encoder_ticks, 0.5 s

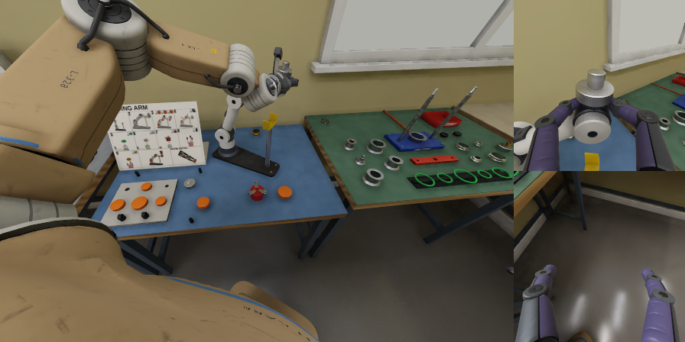R joints 80 71 -97 105 -59 -47 -114, 443 -540 122, 49 -43 -76, -64 -77 2, 126, tips 0 -74 146, 0 74 147. L joints 117 26 -126 91 -30 -52 -124, 684 248 401, 98 10 -16, 10 -100 -2, 29, tips 0 14 144, 0 -31 147. Torso joints 494. Base. Head 28 47. Camera 92 37 611, 60 32 -73, 47 -88 0
2955,2851,949,3244,1375,1512,750,126,0,-74,146,0,74,147,3380,2340,615,3081,1711,1459,632,29,0,14,144,0,-31,147,494,0,0,2048,2367,2582

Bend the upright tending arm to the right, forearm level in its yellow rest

2953,2850,948,3241,1379,1512,748,126,0,-74,146,0,74,147,3287,2413,551,3228,2095,1397,392,13,0,-2,135,0,10,131,494,0,0,2048,2366,2582
